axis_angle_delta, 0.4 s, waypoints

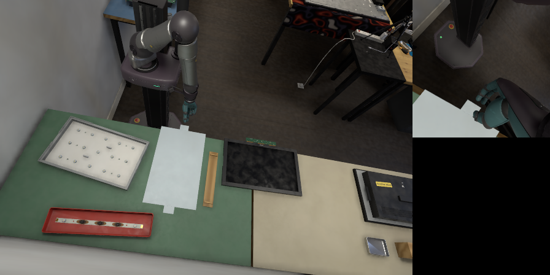R 201 260 887, 70 8 -71, -72 2 -70, 21, tips 15 29 125, 24 64 125, 6 65 126, -10 40 66, -22 39 59. Base. Camera 852 314 1922, -48 7 -87, -16 97 16

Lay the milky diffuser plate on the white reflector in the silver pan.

position: 3.1 0.3 -2.9; rotation: 0.89 -0.46 0.00 1.7; gripper: 2.1; thumb: 0.0 0.0 0.0; index: 0.0 0.0 0.1; middle: 0.0 0.0 0.0; ring: 0.0 0.0 -0.1; little: 0.0 0.0 0.0
base: 0.0 0.0 0.0
